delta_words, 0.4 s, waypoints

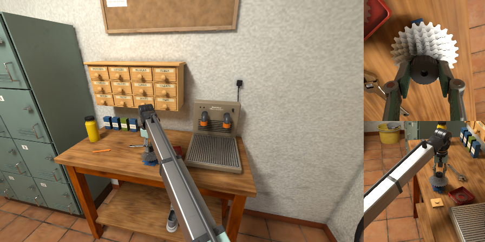R -185 501 745, 0 100 0, -44 0 -90, 39. Base. Camera 606, 0 41 91, 100 0 0

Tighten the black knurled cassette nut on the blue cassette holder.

R right 0 cw 26 close 9 B500500500
